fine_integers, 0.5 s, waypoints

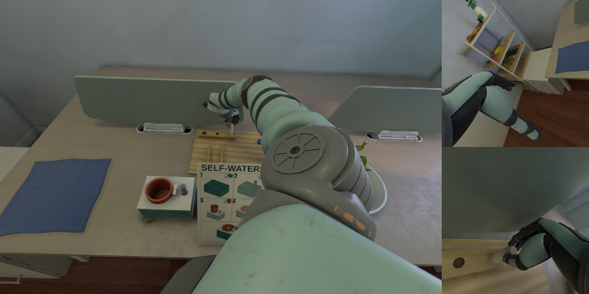R 418 -666 847, 0 0 -100, -18 -98 0, 14, tips 13 25 104, 17 51 105, 3 52 105. L 385 410 1393, 0 0 -100, -100 0 0, 81, tips 13 10 103, 18 -89 104, 3 -90 105. Base. Head -54 48. Camera 55 -64 1482, 37 -54 -75, -81 -59 3
41778,-66631,84672,-31287,2824,8,1438,1287,2490,10395,1746,5132,10503,318,5243,10471,38451,40980,139267,-22165,22217,44,8060,1270,1036,10330,1782,-8906,10425,343,-8955,10524,0,0,0,-9366,8312

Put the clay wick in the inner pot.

41865,-65181,93881,-31283,2825,10,0,1475,4262,9780,1701,4001,10064,354,4665,10266,38428,40925,139293,-22170,22222,28,8060,1270,1036,10330,1782,-8906,10425,343,-8955,10524,1,3,2,-9343,8311
